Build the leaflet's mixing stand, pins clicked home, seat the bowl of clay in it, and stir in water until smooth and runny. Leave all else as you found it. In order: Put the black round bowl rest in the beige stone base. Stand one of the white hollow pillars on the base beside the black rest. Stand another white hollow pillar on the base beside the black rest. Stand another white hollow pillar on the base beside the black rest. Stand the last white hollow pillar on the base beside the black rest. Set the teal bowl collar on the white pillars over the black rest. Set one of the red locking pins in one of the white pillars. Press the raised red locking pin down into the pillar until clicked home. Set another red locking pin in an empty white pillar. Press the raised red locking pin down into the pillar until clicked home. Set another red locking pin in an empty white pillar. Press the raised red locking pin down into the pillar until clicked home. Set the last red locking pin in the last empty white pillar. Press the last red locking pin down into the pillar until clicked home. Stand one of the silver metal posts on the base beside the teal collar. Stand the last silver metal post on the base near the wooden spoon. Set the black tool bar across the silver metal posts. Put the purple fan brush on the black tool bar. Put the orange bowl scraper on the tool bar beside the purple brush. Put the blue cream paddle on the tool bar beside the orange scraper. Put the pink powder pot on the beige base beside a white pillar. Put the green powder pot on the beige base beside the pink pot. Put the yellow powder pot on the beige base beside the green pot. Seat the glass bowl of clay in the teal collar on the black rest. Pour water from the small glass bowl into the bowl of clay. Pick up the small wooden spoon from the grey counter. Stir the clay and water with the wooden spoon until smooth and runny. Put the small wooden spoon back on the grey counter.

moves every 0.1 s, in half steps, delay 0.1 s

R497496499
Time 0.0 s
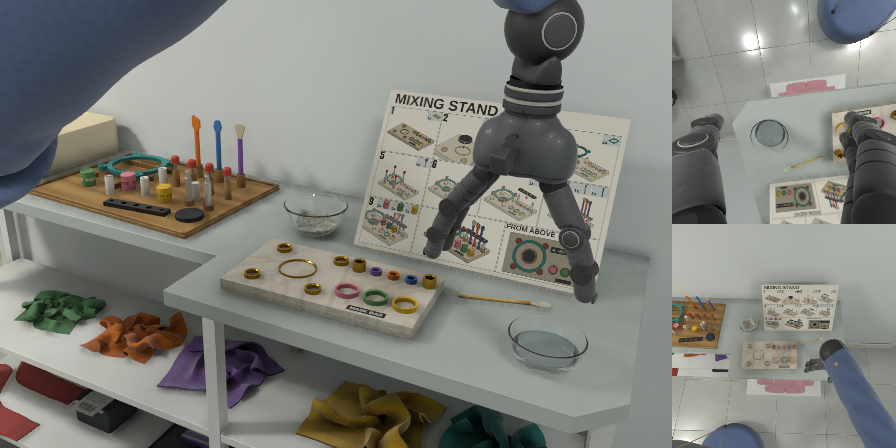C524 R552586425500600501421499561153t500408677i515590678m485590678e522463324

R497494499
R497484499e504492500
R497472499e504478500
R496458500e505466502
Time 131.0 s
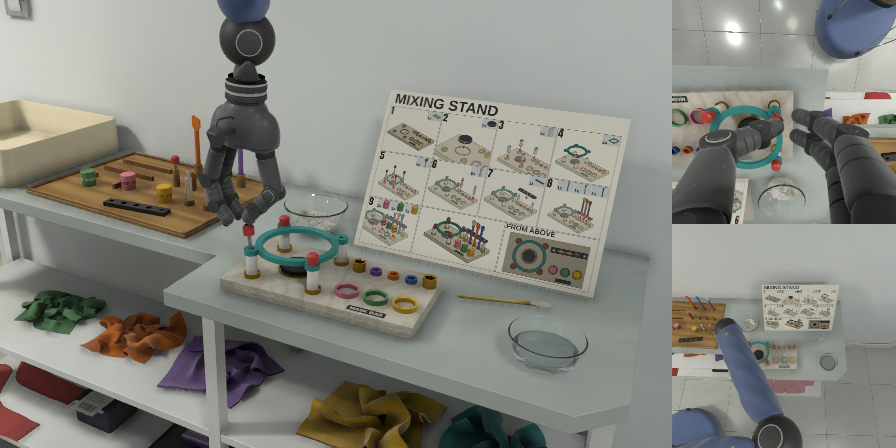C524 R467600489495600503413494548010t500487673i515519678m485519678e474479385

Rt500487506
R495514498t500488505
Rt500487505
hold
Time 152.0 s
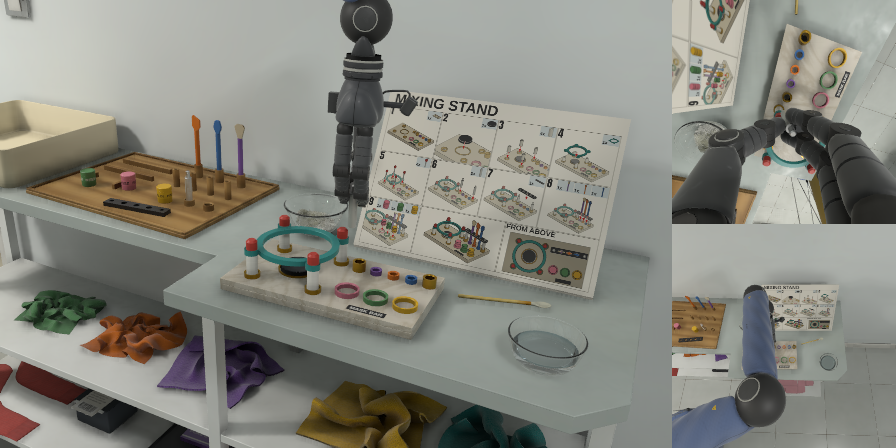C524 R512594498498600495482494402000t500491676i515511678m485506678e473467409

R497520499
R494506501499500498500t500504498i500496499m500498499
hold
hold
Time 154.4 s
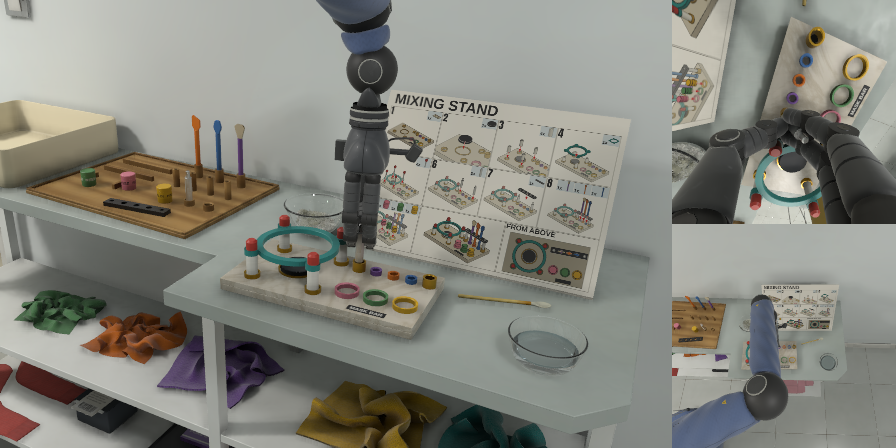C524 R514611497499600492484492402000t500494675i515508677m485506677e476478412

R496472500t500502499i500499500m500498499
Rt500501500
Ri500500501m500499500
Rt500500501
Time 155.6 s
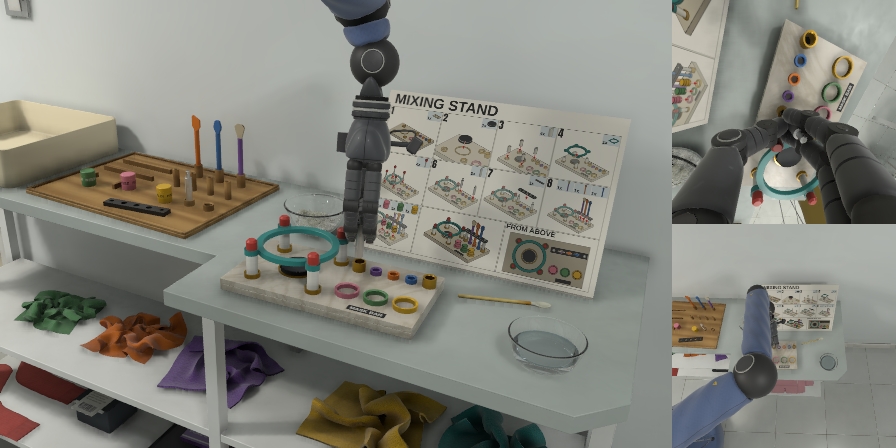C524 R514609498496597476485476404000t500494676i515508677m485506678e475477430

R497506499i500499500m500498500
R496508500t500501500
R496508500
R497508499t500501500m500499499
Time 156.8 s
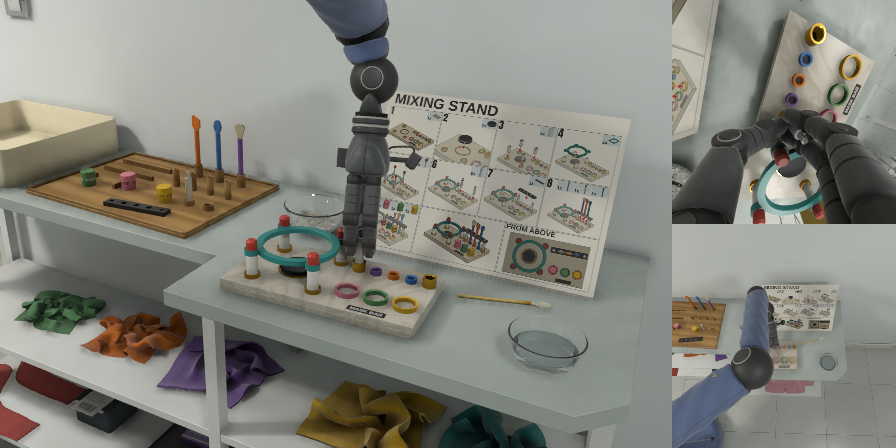C524 R514615498496596473485473405000t500493676i515508678m485506678e475481433

Rt500502499
hold
R497500499t500498500i500502500m500502500
Rt500490500i500508500m500509500
Rt500485500i500512500m500513500
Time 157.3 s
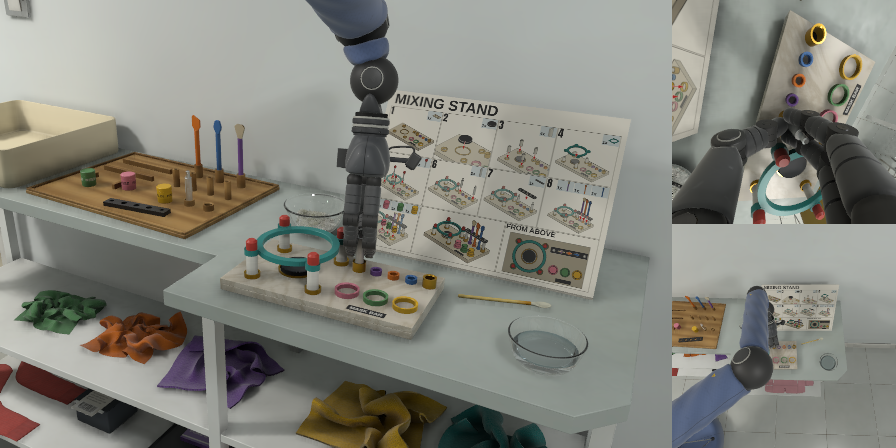C524 R514616498496596473485473405000t500491676i515509677m485508677e475482434

Ri500512501m500514501
Ri500511501m500513501
Ri500510502m500511502
Ri500509502m500509502
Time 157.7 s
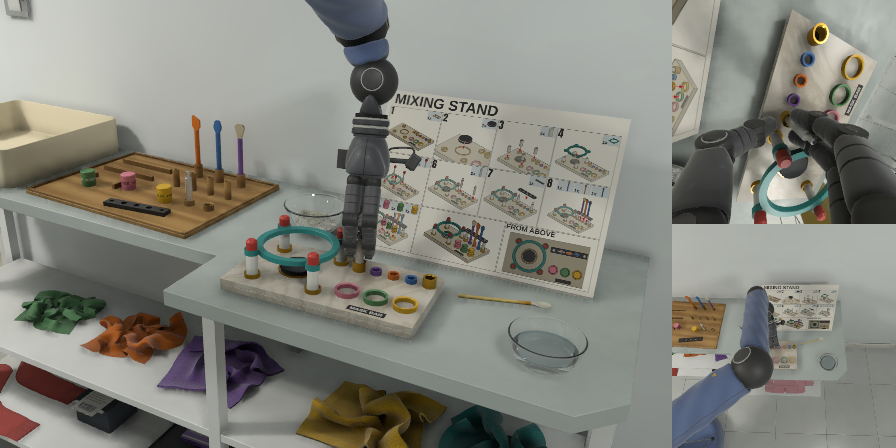C524 R514616498496596473485473405019t500479676i515519677m485520677e475482433

Rm500507501
R496494497i500501500m500500501
R496490495i500497500m500496500
R496474495i500496499
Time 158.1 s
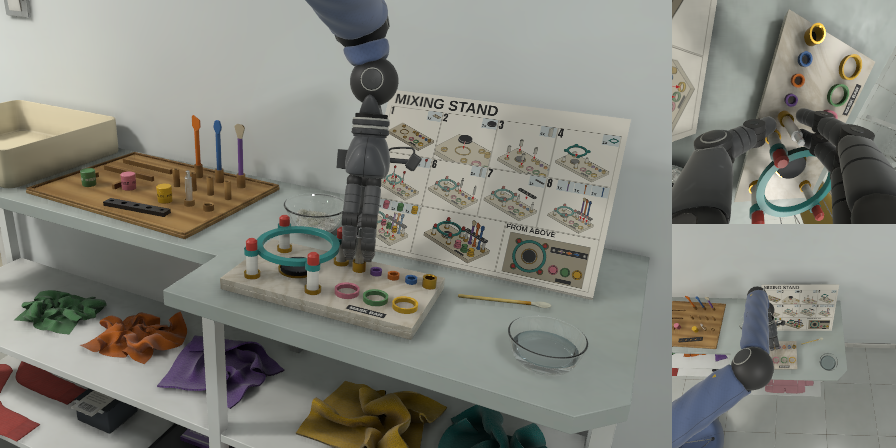C524 R514615497496596474485473405024t500478676i515524679m485524679e475481432

R496454497m500496499
R496432502e493466499
R492422506500502500500i500499500e491460500
R474430521502514499500e494472505
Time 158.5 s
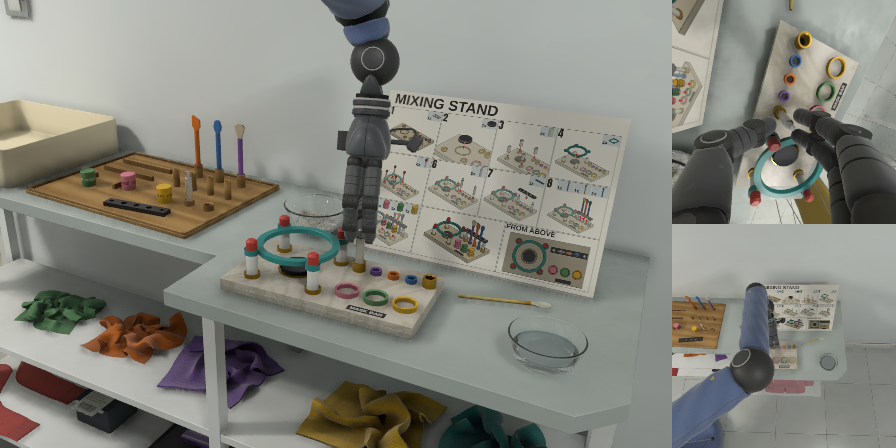C524 R513604497496596474484474405020t500478676i515521678m485521678e474474430

R454448539502532499500e491474518
R430468559503548496500e491482528
R413478574505558496500e496498524
R406484577505564496500e495496522
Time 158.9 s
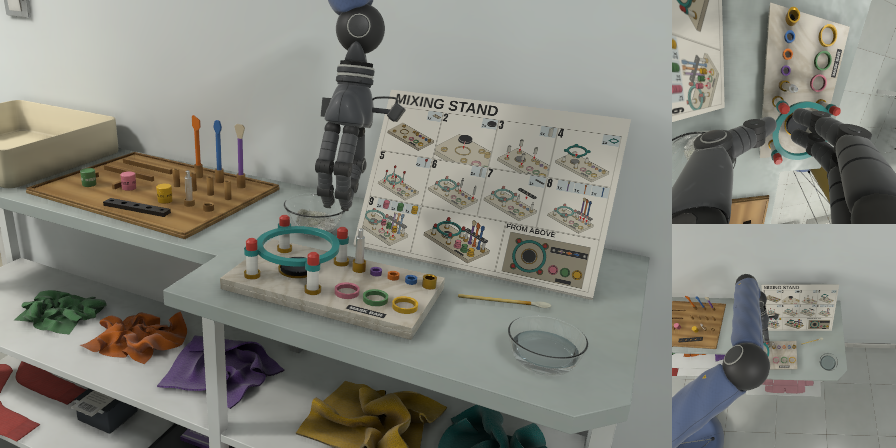C524 R503596507492597477460476411020t500478676i515521678m485521678e473469432

R404486578505566497500e496496520
R403486581507564497500e500510515
R403488581507564497500e506526508
R405492580506566495500e507534510
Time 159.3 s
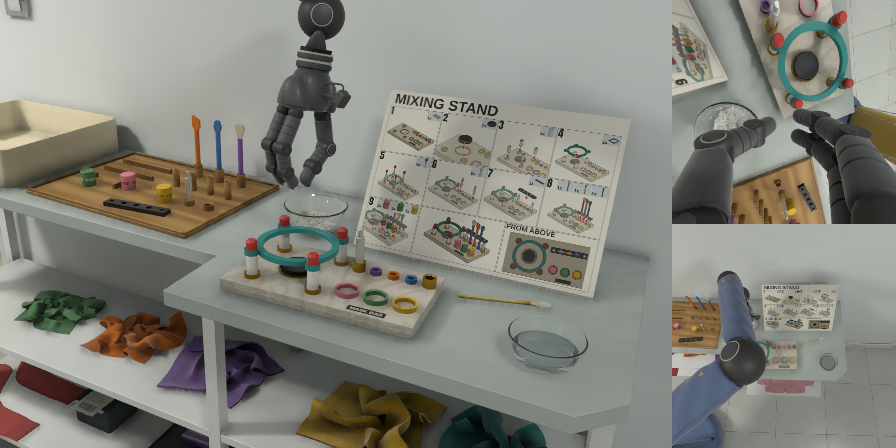C524 R481594525486598488421482442020t500478676i515521678m485521678e472469436

R403496581505566496500e506534517
R403498581504566494500e502532528
R403500581502566495500e499532540
R400504580501566493500e496532548
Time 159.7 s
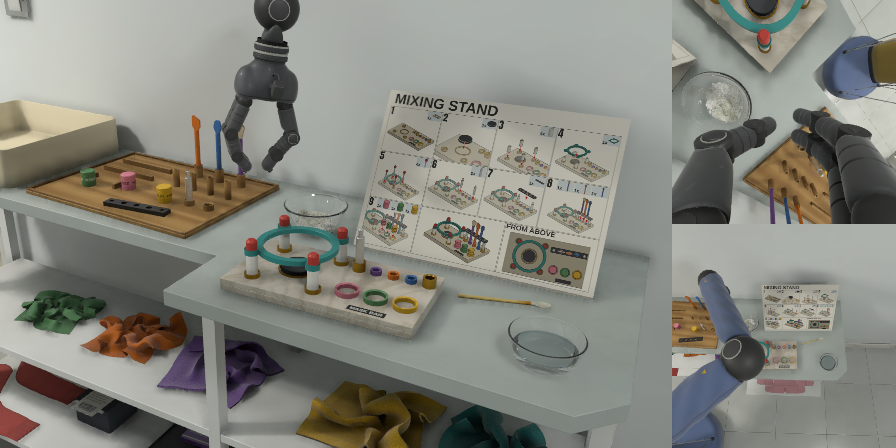C524 R462594542487599496402487485020t500478676i515521678m485521678e472474442

R400506580501564493500e492534559
R403508581501564493500e482510570
R405508580501564493500e475496578
R410506573501560493500e476506575
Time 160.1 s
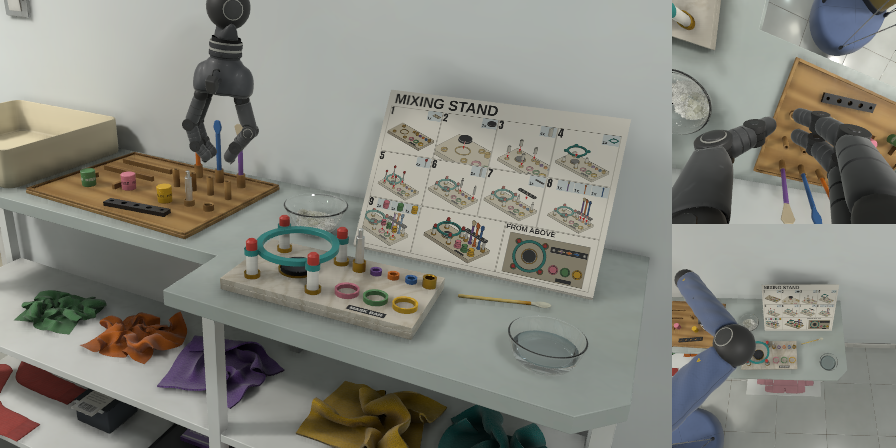C524 R445596557491600500404491525020t500478676i515521678m485521678e470477452

R420508564502552495500e479520567
R447514542501536497500
R473516522502518499500
R490512507502508499500
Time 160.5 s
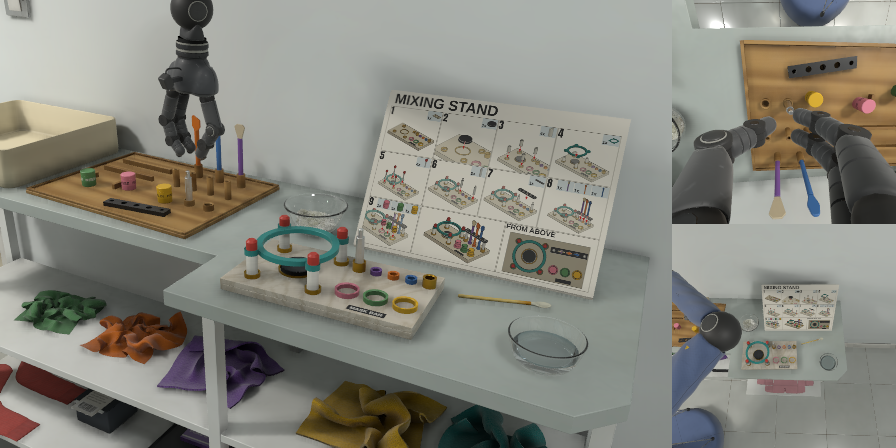C524 R431599569495600503417494555020t500478676i515521678m485521678e465479467

hold
R496498500
hold
hold
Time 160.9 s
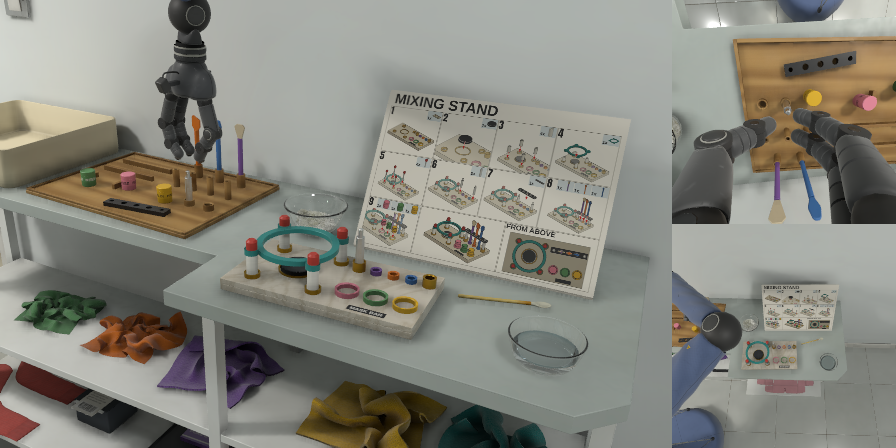C524 R430600569495600503417494556020t500478676i515521678m485521678e465480468

hold
R493508494
R489522490
R489540492
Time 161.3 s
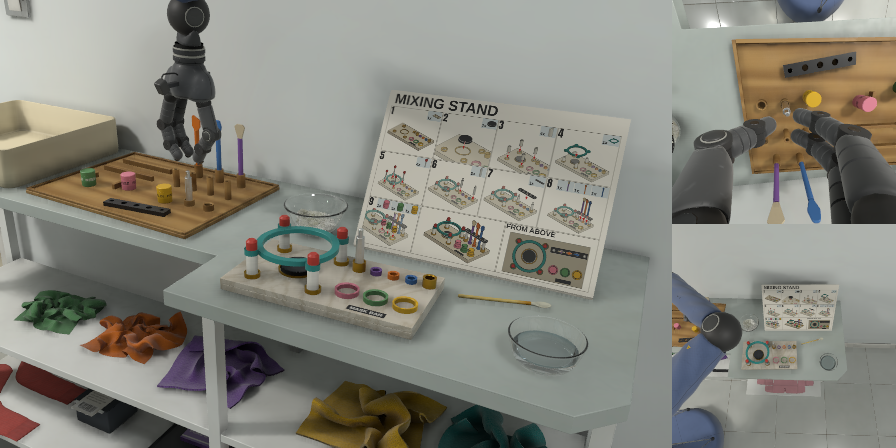C524 R430601569495600503417494556020t500478676i515521678m485521678e465480468

R493550499
R494554501
R495546503
R496526500500500500500
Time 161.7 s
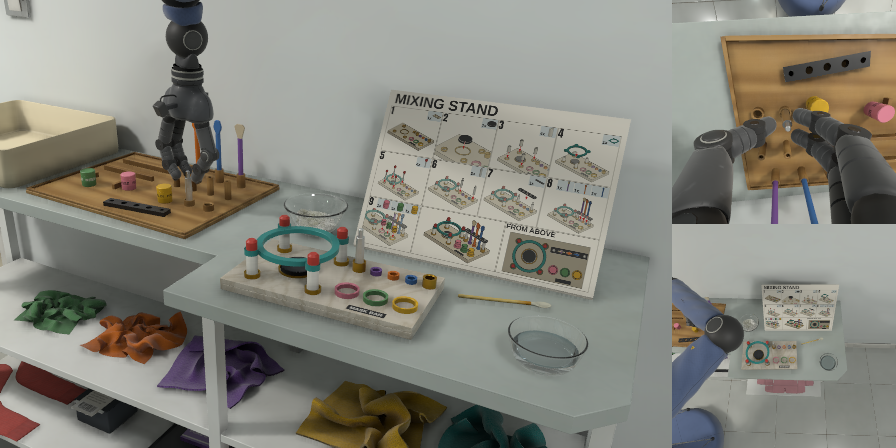C524 R429611568495600503417494556020t500478676i515521678m485521678e466487469

R496508500
hold
hold
Rt500504500i500495500m500495500
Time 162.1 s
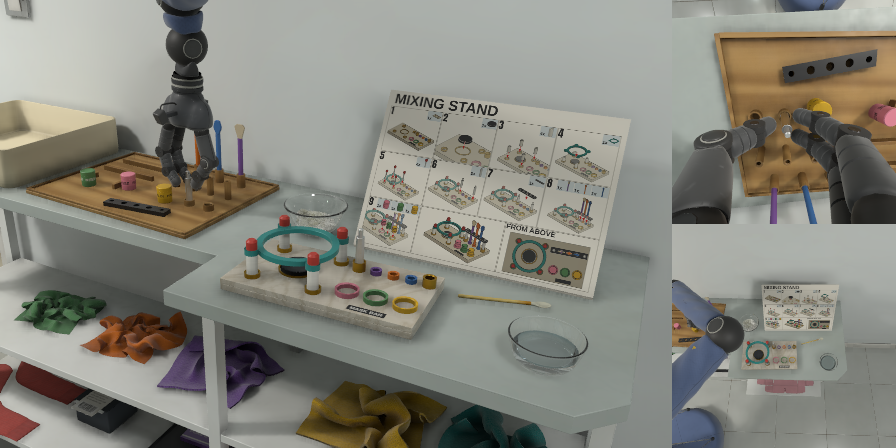C524 R428614568495600503417494556020t500478676i515521678m485521678e466490470

hold
Ri500495500m500495500
Rt500504500i500495500m500495500
Rt500504500i500495500m500495500
